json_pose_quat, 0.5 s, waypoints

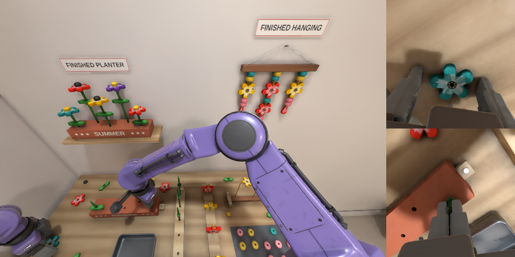R 405 105 81, 1 0 -100, -66 -75 0, 6. L 375 475 15, 0 0 -100, -79 -61 0, 72. Base. Camera 135 -19 643, 78 -18 -60, -22 -97 0
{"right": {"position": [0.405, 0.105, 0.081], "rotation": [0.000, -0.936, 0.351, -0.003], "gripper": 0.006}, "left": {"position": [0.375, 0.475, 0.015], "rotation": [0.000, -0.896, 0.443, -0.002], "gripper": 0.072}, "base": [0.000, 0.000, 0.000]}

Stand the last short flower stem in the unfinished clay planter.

{"right": {"position": [0.405, 0.106, 0.081], "rotation": [-0.004, -0.936, 0.351, -0.004], "gripper": 0.021}, "left": {"position": [0.375, 0.476, 0.014], "rotation": [0.000, -0.897, 0.443, -0.002], "gripper": 0.039}}
